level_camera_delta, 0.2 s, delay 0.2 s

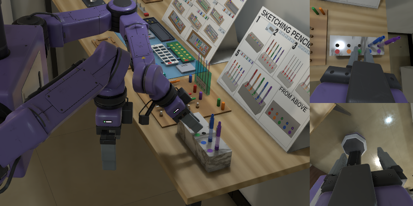R -80 707 866, 0 100 0, -2 0 -100, 94. L 129 858 1163, 64 76 9, 23 -7 -97, 22. Base. Camera 953, 1 56 83, 100 -2 0

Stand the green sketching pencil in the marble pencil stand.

R500500500 L487496549486493539500 B500500500
